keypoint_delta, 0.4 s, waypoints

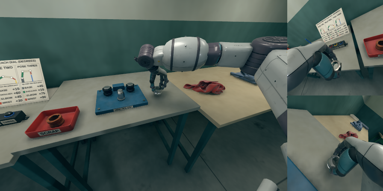R 94 340 606, -1 100 1, 81 1 58, 49, tips 22 23 153, 30 91 154, 5 92 155. L -599 228 129, 0 100 0, 65 0 -76, 44, tips 22 -25 153, 30 -89 155, 6 -89 155. Camera 398, 0 56 83, 100 0 0

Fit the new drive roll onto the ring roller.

R490421495512501509489500490t502526495i499484497m501489497 L500499499490500511510500488t502473494i499517495m500508498
